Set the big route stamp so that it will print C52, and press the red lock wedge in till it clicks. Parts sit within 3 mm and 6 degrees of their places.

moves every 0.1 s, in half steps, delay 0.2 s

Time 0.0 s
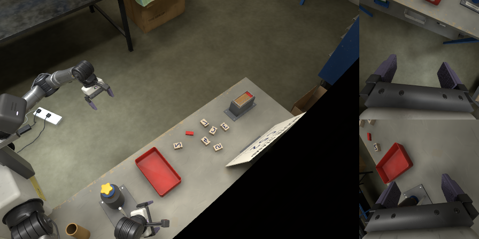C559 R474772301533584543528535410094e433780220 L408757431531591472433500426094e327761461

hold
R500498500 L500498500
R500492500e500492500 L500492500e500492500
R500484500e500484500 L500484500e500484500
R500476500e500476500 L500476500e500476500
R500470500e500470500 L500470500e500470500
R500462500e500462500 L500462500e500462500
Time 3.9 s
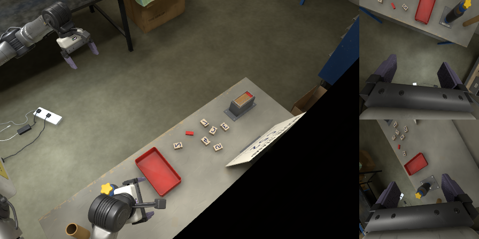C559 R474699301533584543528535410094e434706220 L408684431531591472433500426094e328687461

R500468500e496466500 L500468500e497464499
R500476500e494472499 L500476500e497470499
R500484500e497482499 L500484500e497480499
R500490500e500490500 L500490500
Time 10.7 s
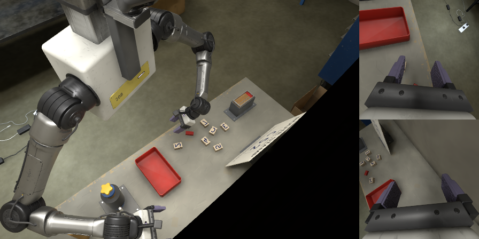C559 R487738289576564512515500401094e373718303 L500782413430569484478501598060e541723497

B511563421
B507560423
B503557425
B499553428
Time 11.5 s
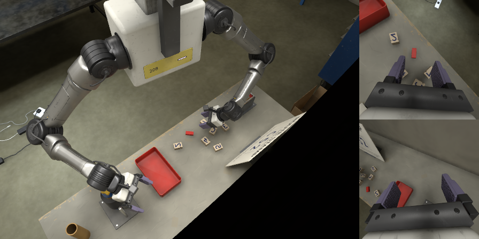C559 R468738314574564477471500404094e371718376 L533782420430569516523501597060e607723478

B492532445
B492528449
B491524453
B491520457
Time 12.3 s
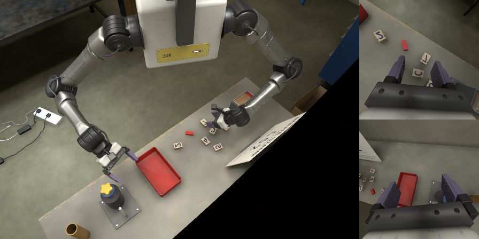C559 R449738338564564457445500417094e374718425 L542782422437569535549501587060e629723456

B496507482
B498505487
B498503492
hold
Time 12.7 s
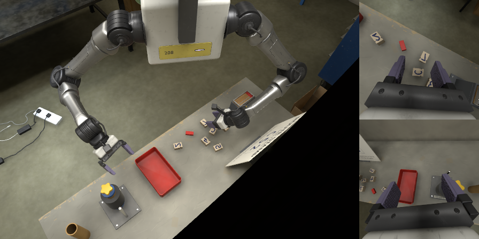C559 R445738344562564454440500420094e375718435 L542782422439569539554501584060e631723451

hold
hold
hold
hold
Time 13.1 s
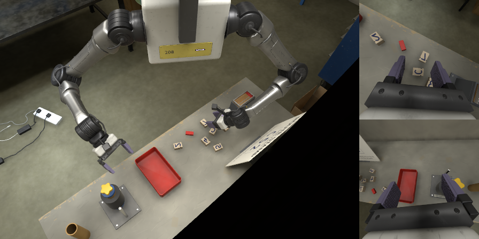C559 R445738344561564453440500420094e375718436 L542782422439569539555501584060e632723451

L502518503
L508540505500498500500
L510560508500496500500
L508568509499494498500
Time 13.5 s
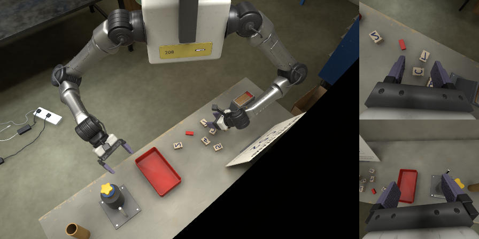C559 R445738344561564453440500420094e375718436 L543786422439569539554501584060e631724451

L507560507
L508544505500496500500
L504524502500498500500
hold
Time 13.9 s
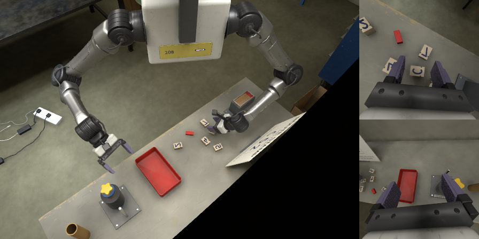C559 R445738344561564453440500420094e375718436 L545799424438569536551500586060e628727453

L500500500
hold
hold
hold
L500512500
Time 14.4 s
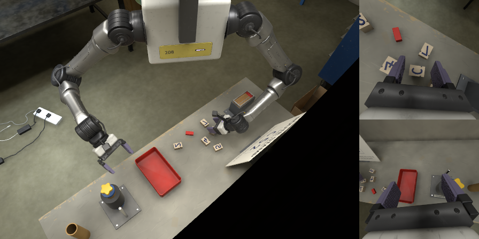C559 R445738344561564453440500420094e375718436 L545799424438570536551501586060e628727454

L500526500
L498534501
L498534501
L500530500
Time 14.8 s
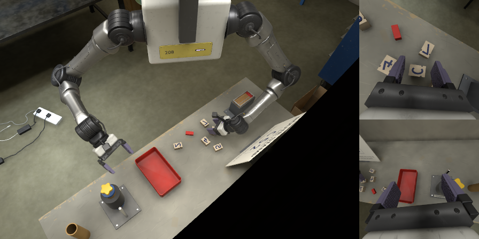C559 R445738344561564453440500420094e375718436 L545804424438570536551501586060e626729453

L503524501
L500516500
L500510500
hold
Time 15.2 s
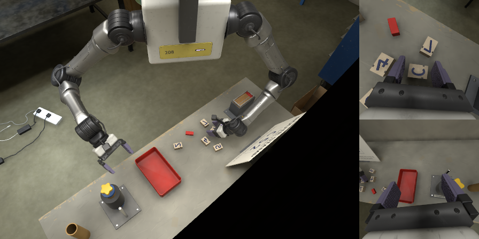C559 R445738344561564453440500420094e375718436 L545809424438570536551500586060e623731453

hold
hold
L500500500500500500473
hold
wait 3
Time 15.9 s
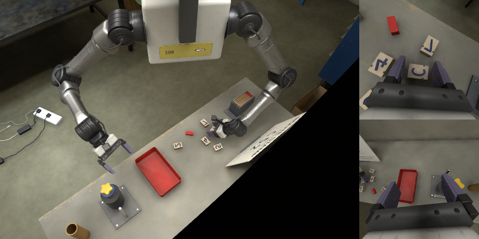C559 R445738344561564453440500420094e375718436 L545810424438570536551501586057e623731453

hold
hold
hold
L500488500
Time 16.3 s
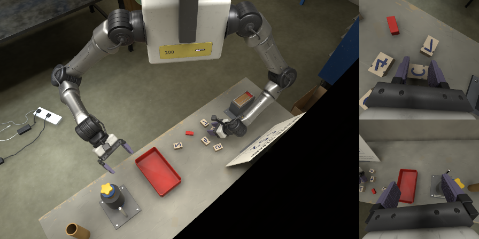C559 R445738344561564453440500420094e375718436 L545810424438570536551501586043e623731453

L501468502
L506446506500506500500
L512428511500520500500
L519422519500536500500
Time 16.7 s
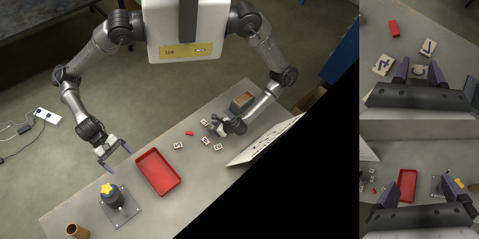C559 R445738344561564453440500420094e375718436 L545803425439570537553501585043e626729453

L525424525500550500500
L529432531502556499500
L533442534502560499500
L538450535503562501500
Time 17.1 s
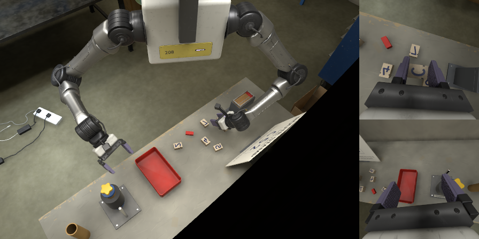C559 R445738344561564453440500420094e375718436 L550787430454571554577501564043e632722448

L541456536503562501500
L542462537500560500500
L543466539500560500500
L546470540502562499500
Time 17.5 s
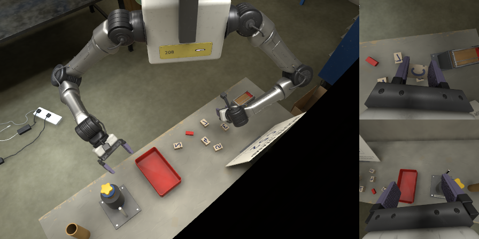C559 R445738344561564453440500420094e375718436 L560777438486571569598501519043e634718443

L549476540502562499500
L551482541502560499500
L551486541502560499500e507488489
L553490543499560498500e509480473
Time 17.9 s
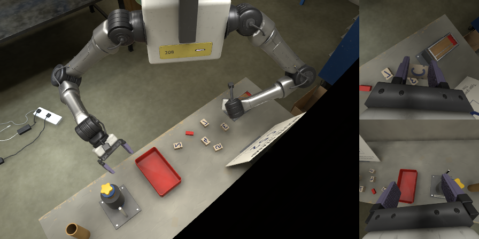C559 R445738344561564453440500420094e375718436 L571772447518570569597500474043e636716441

L555498543499562498500e510478470
L557506542502556499500e505482474
L550516539502548499500e503488482
L538524531500540500500e496496479
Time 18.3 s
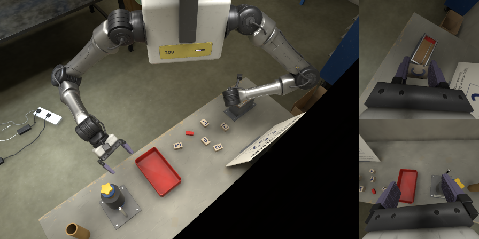C559 R445738344561564453440500420094e375718436 L581772455543570557580500440043e638712436

L523530518500530500500e489506479
L511524507500518500500
L504512502
L501502502500502500500
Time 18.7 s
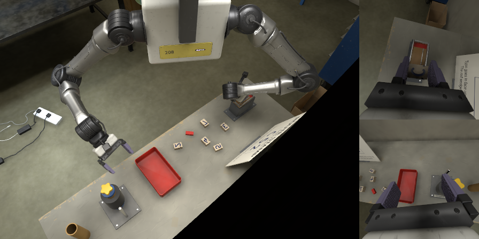C559 R445738344561564453440500420094e375718436 L587777460555570545563499423043e636712432

hold
hold
L500508500
L499518498
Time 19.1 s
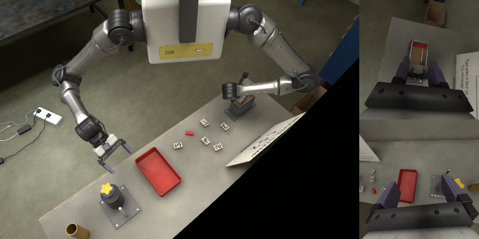C559 R445738344561564453440500420094e375718436 L587778460556570545563499422043e636713432

L497522499
L497524499
L499524498
L499524498
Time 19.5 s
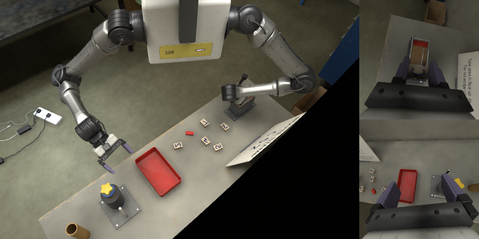C559 R445738344561564453440500420094e375718436 L587783460556570545563499422043e634714432

L500518500
L500512500
L500508500
L500506500
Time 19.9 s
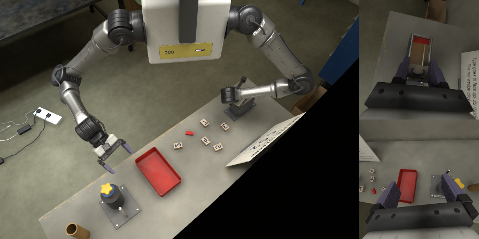C559 R445738344561564453440500420094e375718436 L587786460556570545563500422043e633716432

hold
hold
L500500500500500500500
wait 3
L500500500500500500517
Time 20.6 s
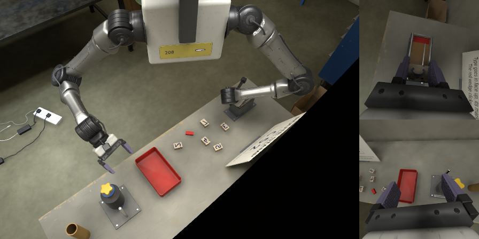C559 R445738344561564453440500420094e375718436 L587786460555570545563500422043e633716432

hold
hold
hold
hold
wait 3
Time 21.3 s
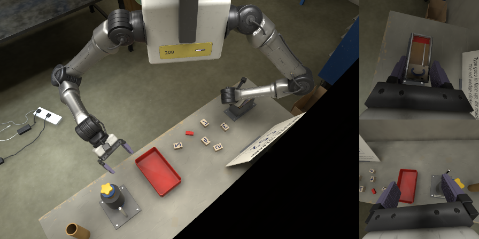C559 R445738344561564453440500420094e375718436 L587786460556570545563500422060e633716432

L498494497
L494476490
L487466480498492504500
L478468469494474513500
L474478462489458521500
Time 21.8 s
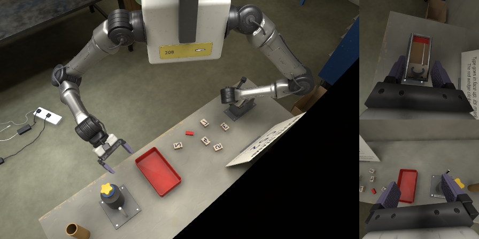C559 R445738344561564453440500420094e375718436 L585782458554571546565500424060e634714431

L470484460489446524500
L468490461490440525500
L468494461490438522500
L470496462494436520500
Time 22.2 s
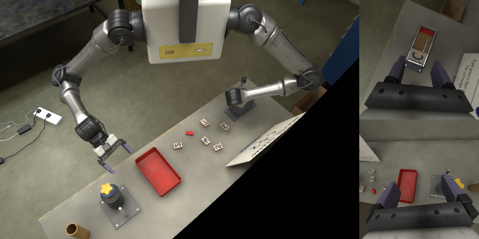C559 R445738344561564453440500420094e375718436 L579778449522581554587508452060e641705434

L472498466496434519500
L473500465496434519500
L474500466497434518500
L474502466499434517500
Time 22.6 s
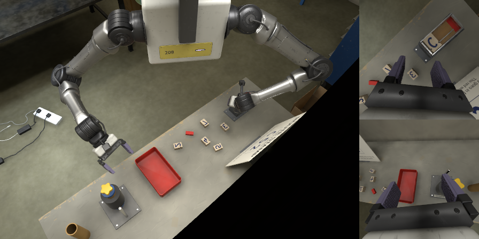C559 R445738344561564453440500420094e375718436 L573777441484584552598520497060e647699441

L477502467501432516500
L477502467502434518500
L480502468503434517500
L479502466503434517500
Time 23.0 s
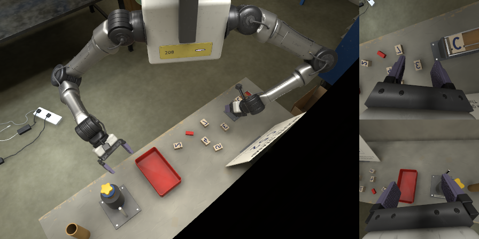C559 R445738344561564453440500420094e375718436 L567777434452580537585532543060e650695448

L479502466504432518500
L482504467506434517500
L483504468506434517500
L484504467507434519500
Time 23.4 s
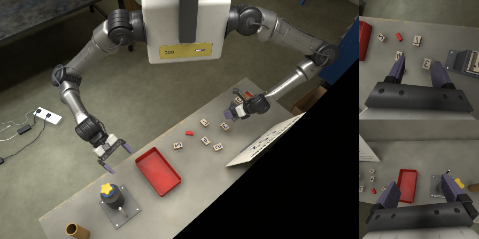C559 R445738344561564453440500420094e375718436 L563778426431571510550538578060e651694453

L484506467509434518500
L484506467509434518500
L484504467507436519500e491520501
L488506465510436520500e490522495
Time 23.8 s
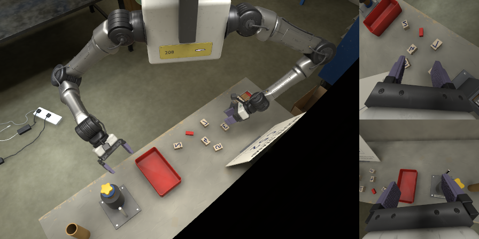C559 R445738344561564453440500420094e375718436 L560778420424563482509537593060e650696457

L491508463510436520500
L489508467510436520500
L488510470512436519500
L490512469512436519500
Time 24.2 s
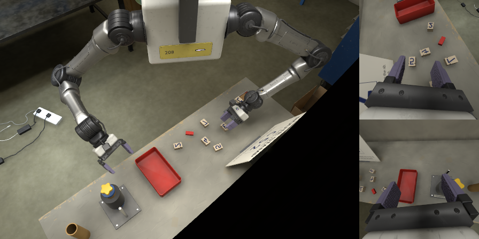C559 R445738344561564453440500420094e375718436 L558780412432554451460528587060e647702457

L492514468509436518500
L492514468511436517500
L493516469512436519500
L493520469512434516500e451560505
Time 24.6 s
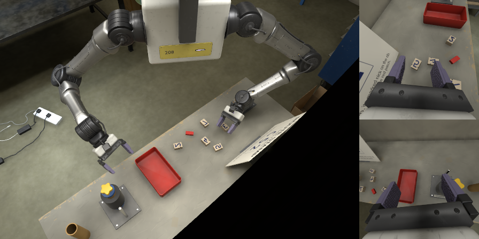C559 R445738344561564453440500420094e375718436 L556782405454551428421513560060e640713459

L493522469511434514500e444564509
L491526470513436513500e434568515
L493534474514436510500
L495538477515438505500
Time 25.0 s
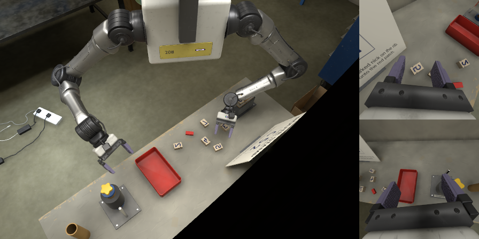C559 R445738344561564453440500420094e375718436 L554788398490556418401497510060e628727462

L496538482514444500500
L500536488512452497500
L501532494511464495500
L502522499507476496500
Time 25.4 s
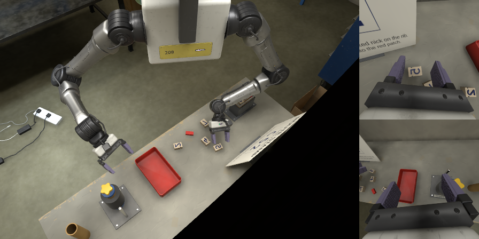C559 R445738344561564453440500420094e375718436 L553795394519563425404496472060e612739463

L502510499503488498500
L501504502
hold
hold
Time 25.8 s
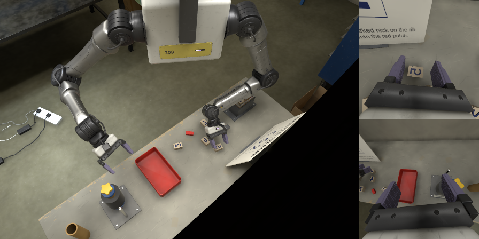C559 R445738344561564453440500420094e375718436 L554799393531566432409499458060e607742463

L500512500
L500526500
L501534502
L501534502
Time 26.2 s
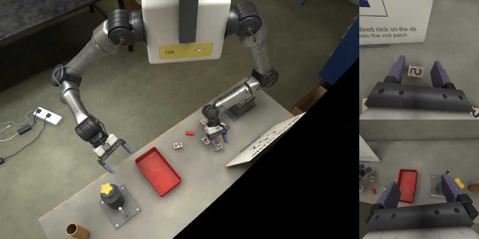C559 R445738344561564453440500420094e375718436 L554801394531566432409499458060e606742462

L501530502
L500524500
L500516500
L500510500
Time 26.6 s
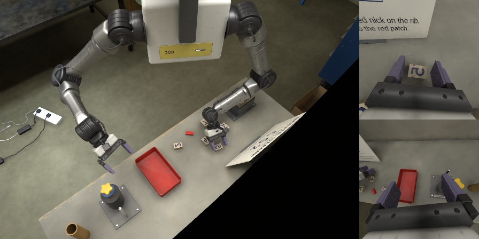C559 R445738344561564453440500420094e375718436 L554808394531566432409499458060e604743462

hold
hold
hold
L500500500500500500473
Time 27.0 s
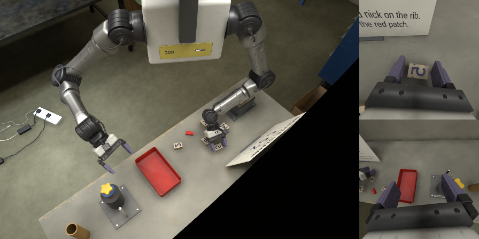C559 R445738344561564453440500420094e375718436 L554809394531566432409499458060e604744462

hold
hold
hold
hold
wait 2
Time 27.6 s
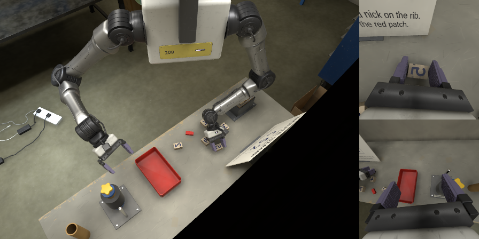C559 R445738344561564453440500420094e375718436 L554809394531566432409499458043e604744462

hold
L500488500
L501466502
L506442510500504500500
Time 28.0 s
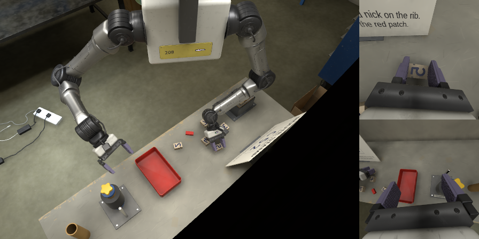C559 R445738344561564453440500420094e375718436 L554808394531566432409499458043e604743462

L512424519499512498500
L518414533499524498500
L525414548500534500500e594436515
L533420560500542500500
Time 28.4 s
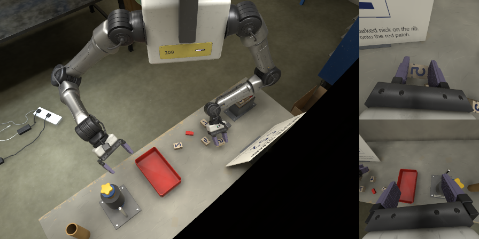C559 R445738344561564453440500420094e375718436 L556793398525566429406500467043e614737465

L538432568499546498500
L538446576497550499500
L538456580498552501500
L542464582500552500500
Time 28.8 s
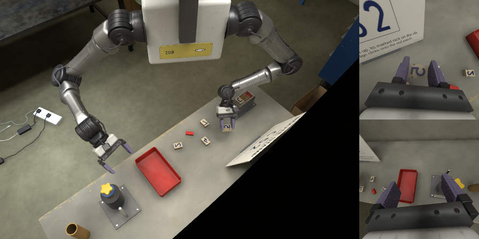C559 R445738344562564453440500420094e375718436 L563779412501566425400500499043e636718470

L541470585500552500500
L542478587500552500500
L544484590500550500500
L547492594500548500500
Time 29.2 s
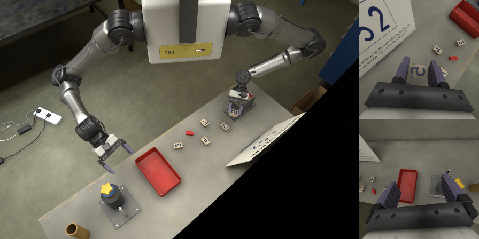C559 R445738345562564453440500420094e375718436 L572772430472565430407500537043e650693473

L548500595500548500500
L544508590500544500500
L541516581500536500500
L533524564500528500500
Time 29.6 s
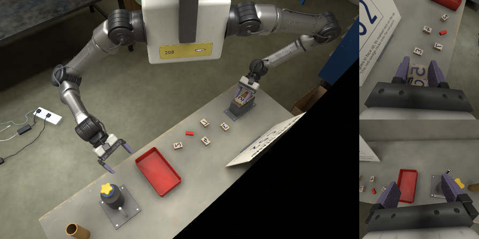C559 R445738344562564453440500420094e375718436 L582771450450565443425500566043e655676473

L522530543500520500500
L511526521500512500500
L504514507
hold
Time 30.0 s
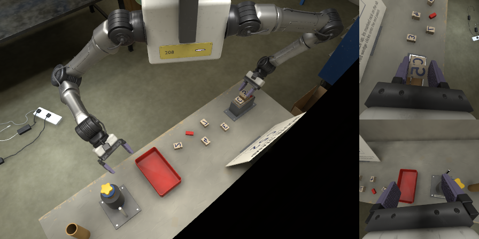C559 R445738344561564453440500420094e375718436 L587777461442565452437500577043e655676473

hold
hold
L497502499
L497504499
L498508497
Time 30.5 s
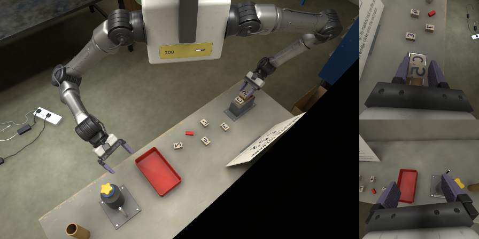C559 R445738344561564453440500420094e375718436 L587778461442565452437500577043e655677473

L498514497
L499520498
L498524501
L500524500
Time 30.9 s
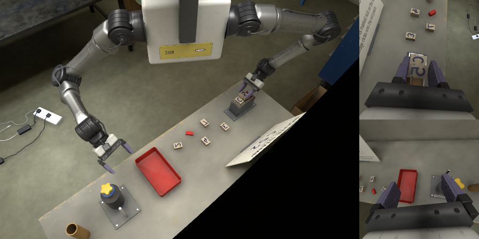C559 R445738344561564453440500420094e375718436 L587780460442565452437500577043e654679474

L500524500
L500518500
L500512500
L498510501
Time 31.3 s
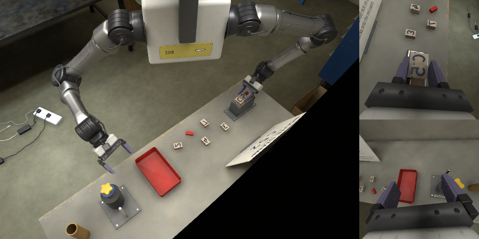C559 R445738344561564453440500420094e375718436 L587785460442565452437501577043e653683474

L498506501
hold
hold
L498500501
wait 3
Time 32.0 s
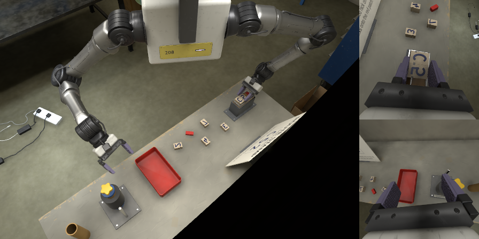C559 R445738344561564453440500420094e375718436 L587786460442565452437500577043e653684475

L500500500
hold
hold
hold
L500500500500500500517
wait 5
